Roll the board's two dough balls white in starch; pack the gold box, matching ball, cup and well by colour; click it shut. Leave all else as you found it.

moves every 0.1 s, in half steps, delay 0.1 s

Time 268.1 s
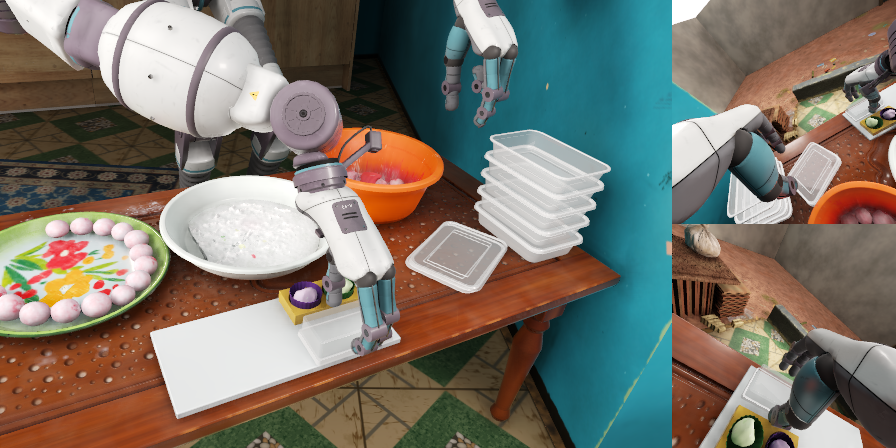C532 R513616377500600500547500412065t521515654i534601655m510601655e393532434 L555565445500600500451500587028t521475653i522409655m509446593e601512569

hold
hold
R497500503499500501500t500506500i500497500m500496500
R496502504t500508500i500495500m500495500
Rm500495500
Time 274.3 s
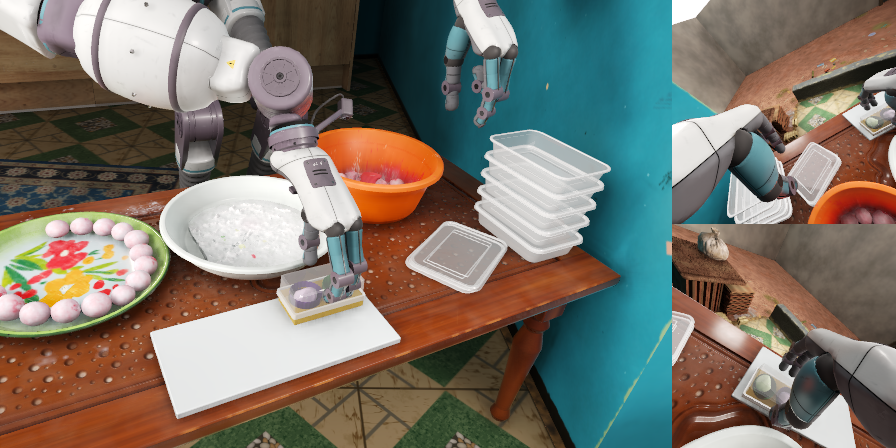C532 R504611394500600500548500412062t521517653i534599655m509599655e379532436 L555565445500600500451500587028t521475653i522409655m509446593e601512569

R501486501
hold
hold
hold
R503502494507500504500t501503500i500498500m500498500
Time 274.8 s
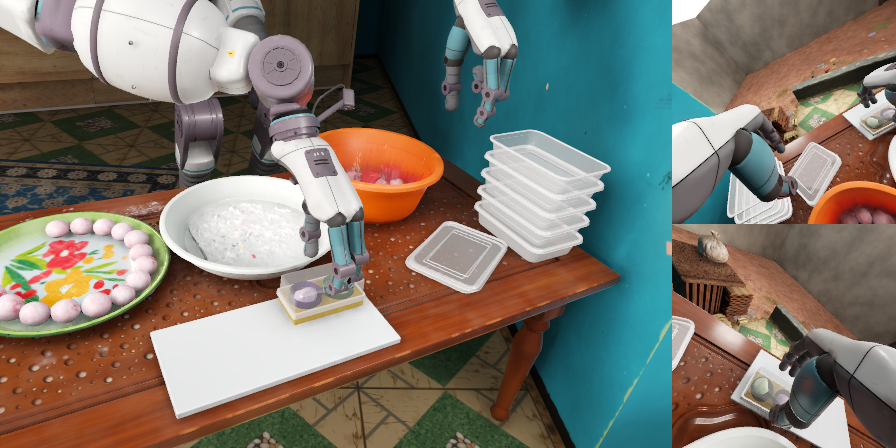C532 R504608394500600500548500412062t521517653i534599655m509599655e378531436 L555565445500600500451500587028t521475653i522409655m509446593e601512569

R505504491510500507500t501506500i500495500m500495500
R505500494507500504500t500509500i500491500m500491500
R501500499t500511500i500489500m500490500
Rt500511500i500489500m500489500
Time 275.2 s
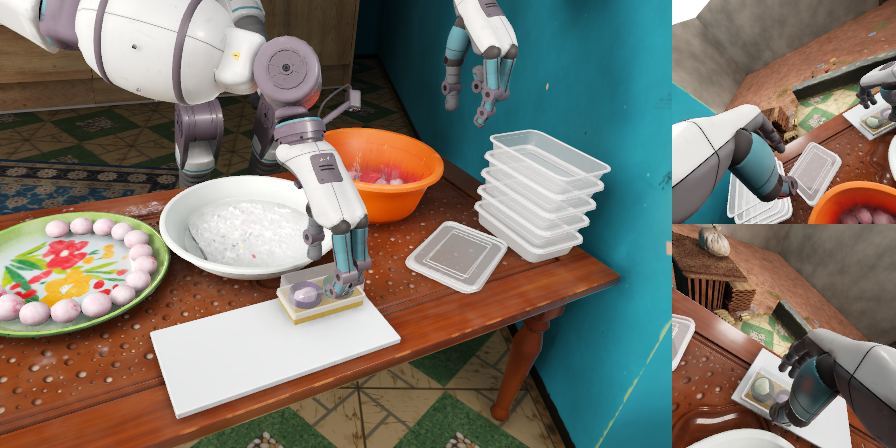C532 R505609393497600505548505412052t521522653i534595655m509594655e381531435 L555565445500600500451500587028t521475653i522409655m509446593e601512569

Rt500510500i500489500m500489500
Rt500509500i500494500m500490500
Rt500504500i500494500m500495500
Rt500504500i500496500m500497500
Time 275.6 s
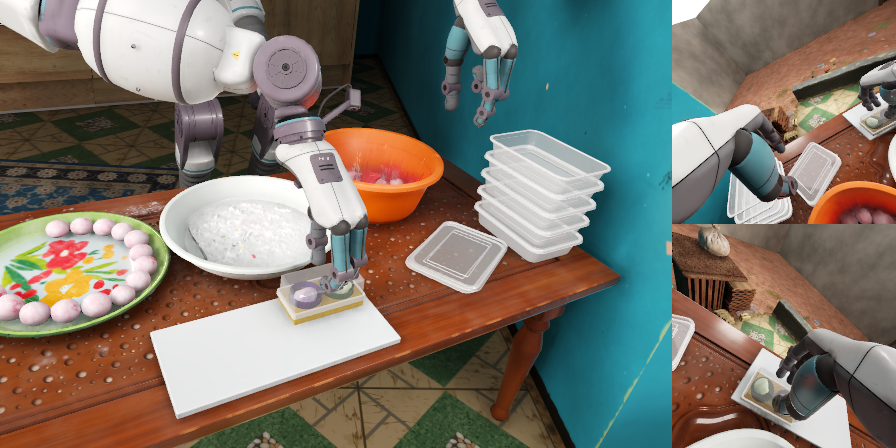C532 R505608393497600505548505412026t521535654i534581655m509581655e381531435 L555565445500600500451500587028t521475653i522409655m509446593e601512569

Rt500500499i500498500
Rt500501499i500498499m500498499
Rt500501500i500499500m500499500
hold
R500506500
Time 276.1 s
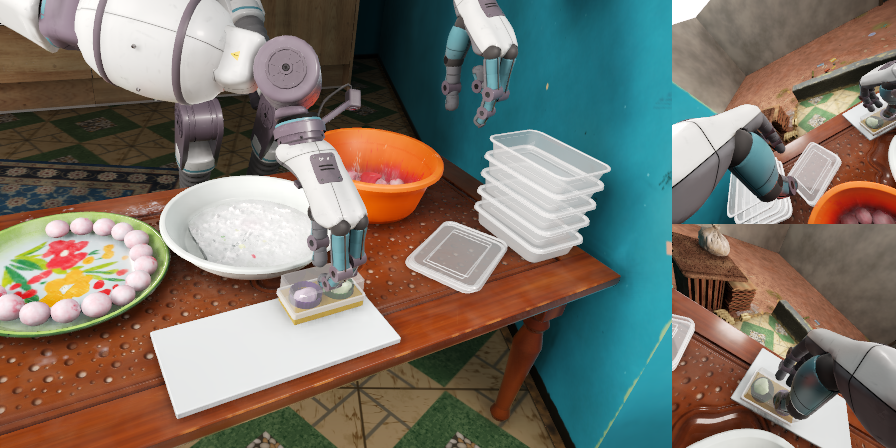C532 R505608393497600505548505412019t522538653i534577655m509577654e381531435 L555565445500600500451500587028t521475653i522409655m509446593e601512569

R500512500
R500514500
R499518501i500501500
R497520503
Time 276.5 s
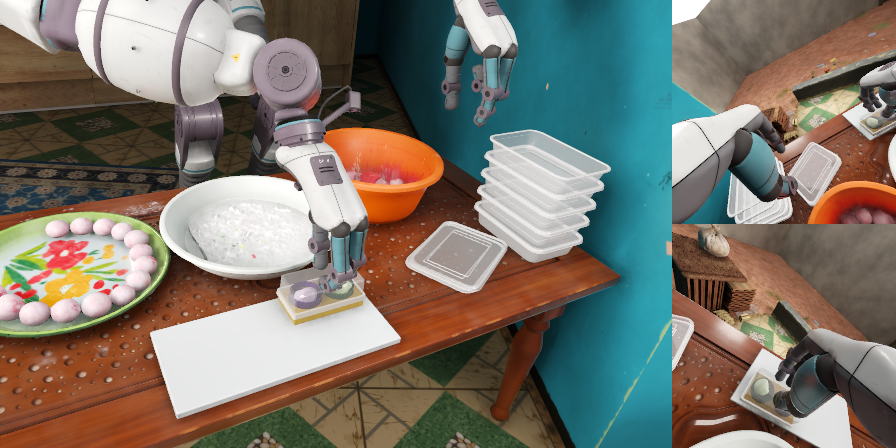C532 R505609392498600504548505412017t522539653i534576654m509577655e381531435 L555565445500600500451500587028t521475653i522409655m509446593e601512569

R497520503i500502500
R497522503
Ri500503501
R496522504m500502500
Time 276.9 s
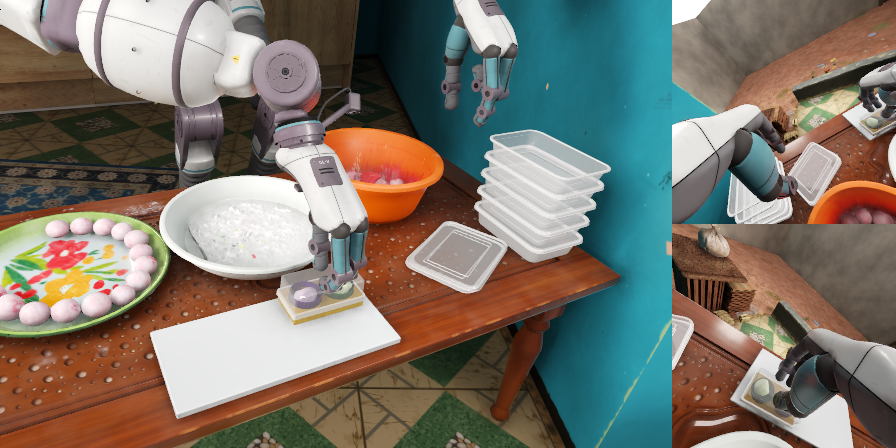C532 R505610392498600504548504412017t522538653i534576654m509576654e381531435 L555565445500600500451500587028t521475653i522409655m509446593e601512569

R496522504m501502501
Ri500504502
Rt500501500
R496524504
Ri501505502m500502501
R496520504t500498500i501507502m500503501
